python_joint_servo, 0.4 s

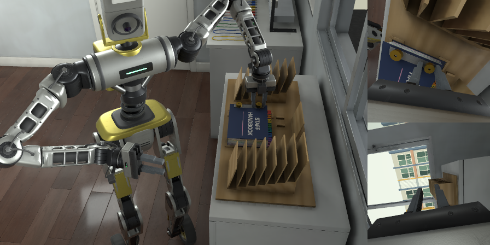R joints 66 55 -117 134 -64 -48 23, 374 -45 1021, 70 71 -1, 6 -7 -100, 30. L joints 54 126 -86 130 -91 57 162, 166 472 949, 0 0 -100, 40 92 0, 31. Torso joints 467. Base. Camera 1224 -327 1894, -72 32 -62, 44 90 -5
right.servo_j([1.160, 0.969, -2.045, 2.332, -1.113, -0.843, 0.404])
right.gripper.move(0.030)
left.servo_j([0.943, 2.193, -1.503, 2.276, -1.590, 0.997, 2.835])
left.gripper.move(0.031)
torso.move(0.467)
base.move(0.000, 0.000, 0.000)

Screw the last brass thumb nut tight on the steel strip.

left.servo_j([0.941, 2.193, -1.502, 2.276, -1.590, 0.995, 2.874])
